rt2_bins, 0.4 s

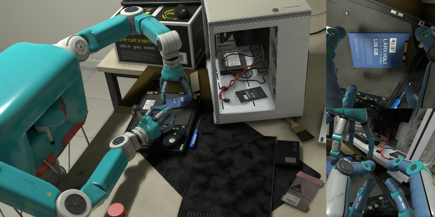R 408 248 97, 39 92 6, 82 -32 -48, 26, tips 0 -19 123, 20 0 123, 0 20 123, -20 0 124. L 376 398 72, -1 1 -100, 34 94 0, 118, tips 0 66 124, 66 0 123, 0 -66 123, -66 0 123. Camera 906 -751 936, -37 72 -59, 92 36 -14

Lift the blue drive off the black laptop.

0 128 128 128 128 128 128 203 128 128 128 128 128 128 128 128 128 128 128 128 125 126 107 129 127 128 16 128 128 128 128 128 128 128 128 128 128 128 128
